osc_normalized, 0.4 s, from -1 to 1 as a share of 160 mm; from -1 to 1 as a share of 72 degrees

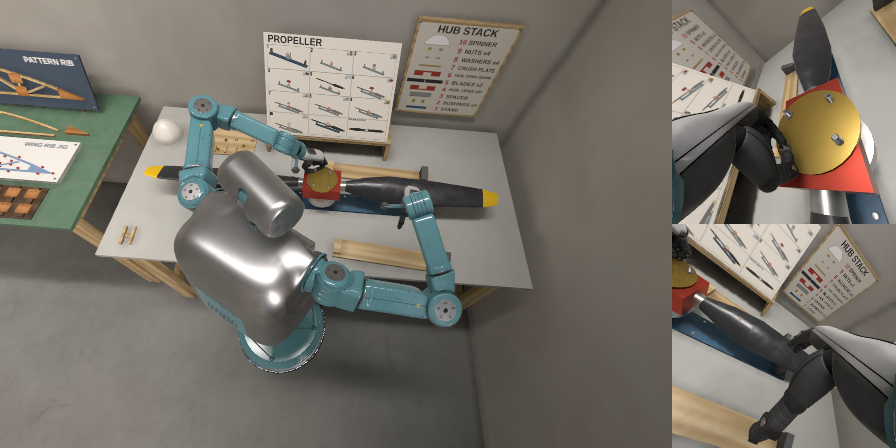R 451 -289 293, 0 0 -100, 97 26 0, 96, tips 15 -22 118, 21 115 118, 4 117 120. L 488 104 168, 1 0 -100, -86 51 0, 4, tips 18 -33 107, 18 -58 108, 6 -45 62. Base. Camera -155 -367 1199, 42 23 -88, 55 -83 4

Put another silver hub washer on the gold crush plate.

[0.000, 0.000, 0.000, 0.000, 0.000, 0.000, -1.00, 0.000, 0.000, 0.000, 0.000, 0.000, 0.000, 0.000, 0.000, 0.000, 0.000, 0.000, 0.000, 0.000, 0.000, 0.000, 0.80, 0.004, 0.042, 0.004, -0.004, -0.049, 0.004, 0.000, 0.003, 0.016, 0.000, 0.000, 0.000]
